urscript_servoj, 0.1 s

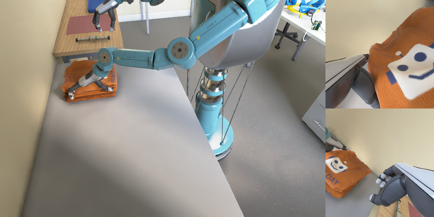R joints 49 33 -41 111 28 -82 44, 552 -159 213, 13 9 -99, 99 8 14, 34, tips 16 22 125, 22 72 126, 4 72 125. L joints 59 8 -55 49 23 -52 43, 658 110 43, 2 -5 -100, -100 -2 -2, 96, tips 16 37 106, 22 -130 107, 4 -130 108. Torso joints 351. Base. Camera 525 844 652, -18 -68 -72, -97 25 0
servoj([0.8623, 0.5730, -0.7240, 1.9302, 0.4917, -1.4373, 0.7733]) # right
rq_move(164) # right
set_thumb([0.016, 0.022, 0.125]) # right
set_index([0.022, 0.072, 0.126]) # right
set_middle([0.004, 0.072, 0.125]) # right
servoj([1.0216, 0.1414, -0.9662, 0.8577, 0.3960, -0.9147, 0.7467]) # left
rq_move(0) # left
set_thumb([0.016, 0.037, 0.106]) # left
set_index([0.022, -0.130, 0.107]) # left
set_middle([0.004, -0.130, 0.108]) # left
set_torso([0.351])
set_base([0.000, 0.000, 0.0000])

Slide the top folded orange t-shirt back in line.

rq_move(165) # right
set_middle([0.004, 0.071, 0.125]) # right
servoj([1.0178, 0.1647, -0.9591, 0.8748, 0.4083, -0.9168, 0.7314]) # left
set_thumb([0.016, 0.037, 0.105]) # left
set_index([0.021, -0.129, 0.107]) # left
